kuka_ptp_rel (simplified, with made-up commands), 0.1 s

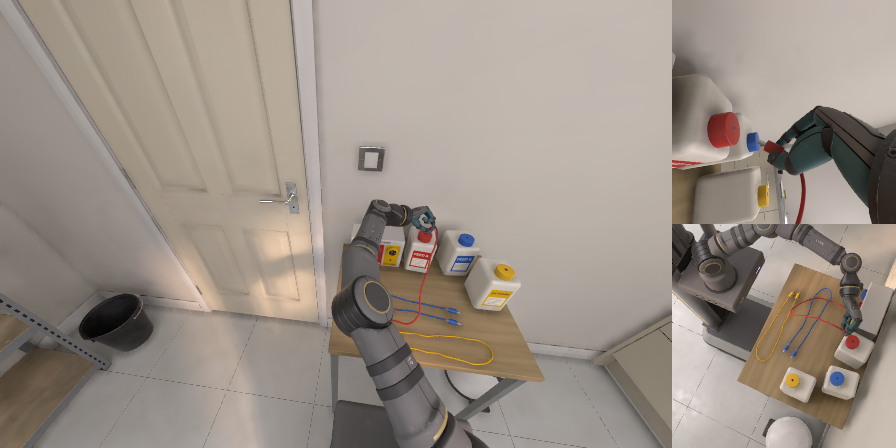R joints -46 65 -70 64 -15 56 51, 627 -67 232, -9 -71 -70, 71 -54 46, 4, tips 14 27 104, 13 49 105, 6 37 53. Torso joints 514. Base. Camera 25 170 699, 78 10 -62, 13 -99 0

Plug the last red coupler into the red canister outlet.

PTP_REL {A1 0.44, A2 -0.71, A3 1.01, A4 0.09, A5 -0.76, A6 -1.87, A7 -3.52}
GRIP(0.6)
